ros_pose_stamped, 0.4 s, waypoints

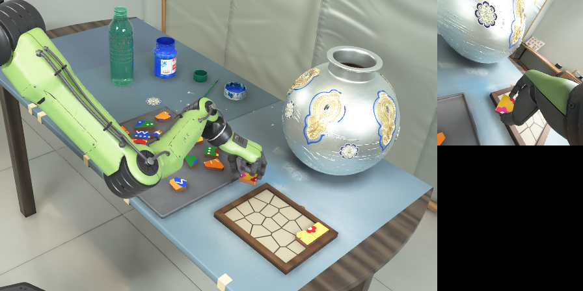R 435 -545 72, 11 -13 -99, 22 -96 15, 26, tips 15 19 125, 15 74 125, 6 45 63, -10 43 55. Base. Camera -622 -851 932, 76 29 -58, 40 -91 8
pose: {position: {x: 0.4355, y: -0.5453, z: 0.0719}, orientation: {x: 0.990, y: 0.113, z: 0.046, w: 0.073}}
gripper: {position: 0.0259}
thumb: {thumb_x: 0.0147, thumb_y: 0.0186, thumb_z: 0.1245}
index: {index_x: 0.0148, index_y: 0.0742, index_z: 0.1252}
middle: {middle_x: 0.0065, middle_y: 0.0449, middle_z: 0.0629}
ring: {ring_x: -0.0099, ring_y: 0.0427, ring_z: 0.0555}
base: {forward: 0.0000, left: 0.0000, turn_left: 0.000}

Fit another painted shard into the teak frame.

pose: {position: {x: 0.4003, y: -0.6573, z: 0.0699}, orientation: {x: 0.989, y: -0.051, z: 0.081, w: 0.114}}
gripper: {position: 0.0108}
thumb: {thumb_x: 0.0154, thumb_y: 0.0325, thumb_z: 0.1216}
index: {index_x: 0.0162, index_y: 0.0611, index_z: 0.1225}
middle: {middle_x: 0.0065, middle_y: 0.0444, middle_z: 0.0630}
ring: {ring_x: -0.0099, ring_y: 0.0424, ring_z: 0.0558}
